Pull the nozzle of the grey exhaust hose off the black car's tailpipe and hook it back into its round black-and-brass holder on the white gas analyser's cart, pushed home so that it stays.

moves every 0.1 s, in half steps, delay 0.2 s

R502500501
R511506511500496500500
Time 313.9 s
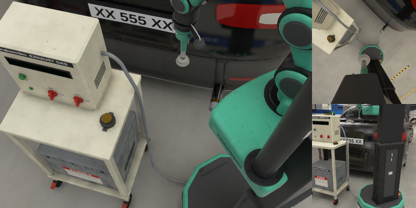C561 R513726411501600500587499549040e553596380

R525518530500490500500
R540532551500486500500
R548540565500482500500
R554546573502478501500
R558548576502476501500
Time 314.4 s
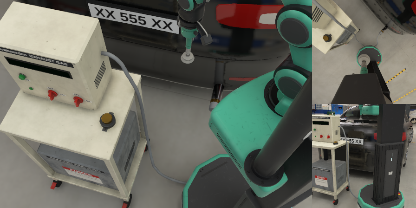C561 R520732421501600499582500557040e552599388

R559548577502476501500
R559550579502476501500
R561550577502474499500
R561550577502474499500
R559548579502476499500
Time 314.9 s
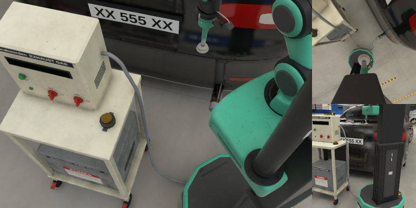C561 R535745441500600499567501574040e555609405

R559550579502476501500
R561550577502476501500
R561550577504476499500
R559548577504476499500
R558548576502476501500
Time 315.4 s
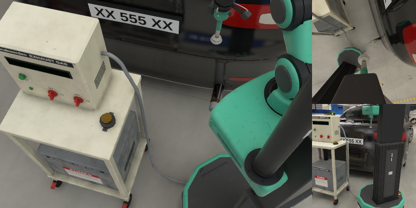C561 R550759462500600499549501587040e563624422

R555546571502476501500
R553542565502478499500
R545534556502482499500
R535528545502486501500
R522518527502492501500
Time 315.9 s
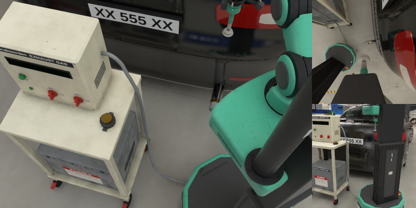C561 R564771481500600499531501595040e571640432

R509508511
hold
R501498498
hold
hold
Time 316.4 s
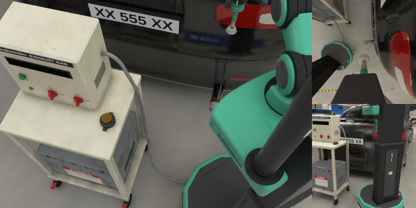C561 R567774485500600499527501596040e573644434

hold
hold
R501496498
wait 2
R502500499
R502502499
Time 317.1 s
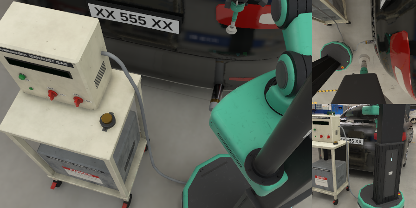C561 R567773485500600500527501596040e573644434

R502508499e500510500
R501518498e498518499
R501526498e498528499
R501534498e498536499
R501542498e498544501
R502548499e499546502
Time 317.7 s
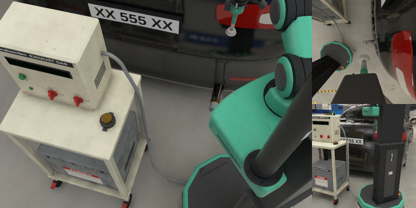C561 R567778485500600500527501596040e573650434

R502544501e499544502
R502538501e500540500
R500536500e498538499
R501536498e498536499
R501534498e500536500
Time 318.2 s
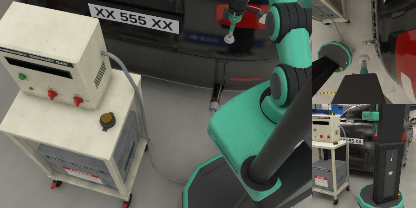C561 R567790485500600500527501596040e573661434

R501534498e498536499
R501536498e500536500
R502532499e498534499
R502534499e498536499
R501536498e498538499
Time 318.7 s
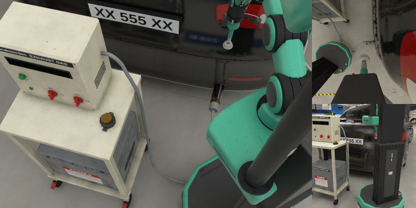C561 R567800485500600499527501596040e573671434

R501536498e498538499
R501536498e498538499
R502536499e500538500
R502536501e498538499
R500536500e498538499
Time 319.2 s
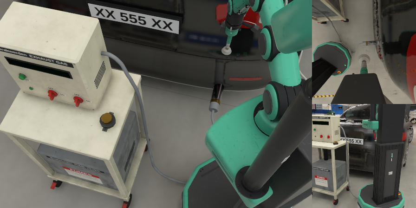C561 R567810484500600499527501596040e573681434

R501536498e498536499
R501532498e498532499
R502528499e498530499
R502528499e498530499
R501530498e498532499
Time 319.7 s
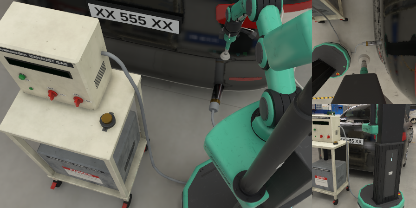C561 R567819485500600500527501596040e573690434

R501532498e498534499
R500534500e498536499
R501534498e498536499
R501536498e498536499
R501534498e498534499
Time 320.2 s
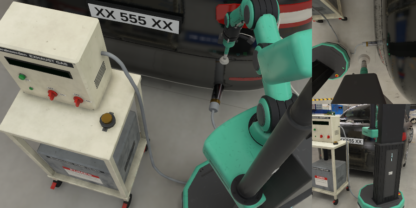C561 R567828485500600500527501596040e573699434

R502530501e500534500
R502528501e499532498
R502524499e499528498
R501514498e499516498
hold
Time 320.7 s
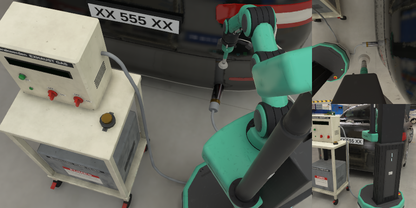C561 R567837485500600500527500596040e573708434

hold
hold
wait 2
R501502498e498504499
R501510498e498510499
R501518498e498520499
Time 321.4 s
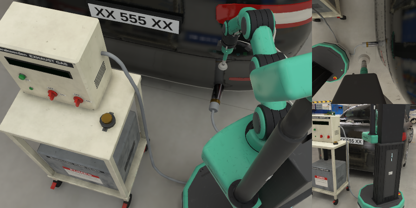C561 R567838485500600500527500596040e573709434

R502526501e500528500
R502536499e499536502
R502540499e499540504
R501536498e498536501
R500532500e498532499
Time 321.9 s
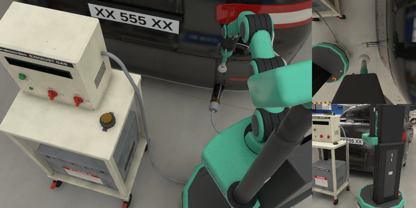C561 R567845484500600499527501596040e573717434

R500530500e498532499
R501530498e498532499
R501530498e498532499
R501532498e498534499
R500534500e498536499
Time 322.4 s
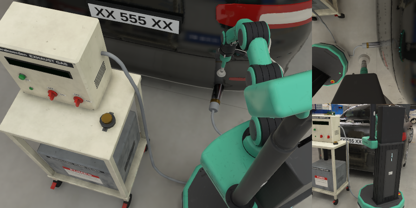C561 R567854484500600500527501596040e573725434

R502534501e498536499
R502534501e500536500
R501532498e500534500
R501530498e498532499
R500532500e498534499
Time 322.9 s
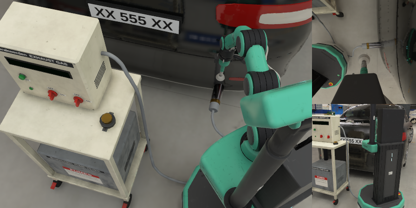C561 R567863485500600499527501596040e573735434

R500534500e498534499
R501532498e498532499
R502528501e498530499
R502530499e500530500
R500526500e498528499
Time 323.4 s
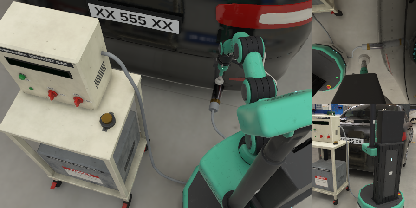C561 R567872484500600500527501596040e573743434

R501530498e498530499
R500526500e498528499
R501526498e498528499
R500526500e498528499
R501528498e498530499
